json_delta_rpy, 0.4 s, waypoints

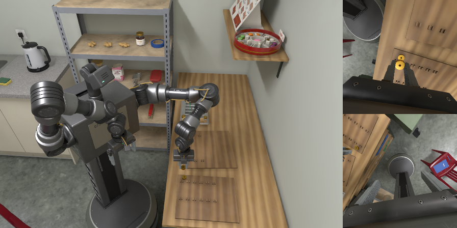R 289 -41 331, 0 0 -100, 0 -100 0, 110. L 421 239 110, 0 -1 -100, 70 71 0, 23. Base. Camera 1005 -411 1268, -54 52 -66, 70 72 -1

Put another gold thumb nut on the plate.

{"right": {"position": {"x": -0.5, "y": 0.3, "z": 0.2}}, "left": {"position": {"x": -19.7, "y": 149.8, "z": -0.4}, "rotation": {"roll": -1.6, "pitch": -0.9, "yaw": -0.1}, "grip": 0.00}}
